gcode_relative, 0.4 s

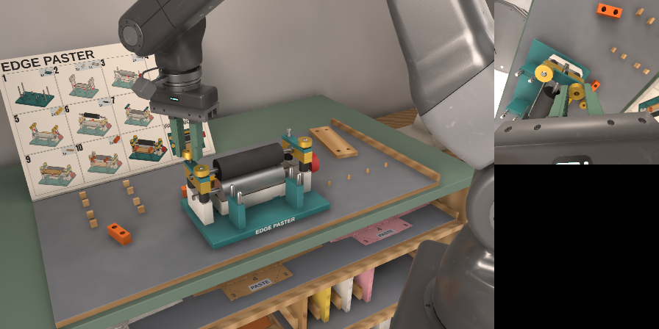R 569 -80 965, 1 0 -100, 100 4 1, 24. Base. Camera 122 483 1319, 44 -76 -48, -87 -49 -4

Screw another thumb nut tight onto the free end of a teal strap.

G91 G1 X0.3 Y-0.2 Z0.1 A0.3 B0.4 C-50.8 S0.2
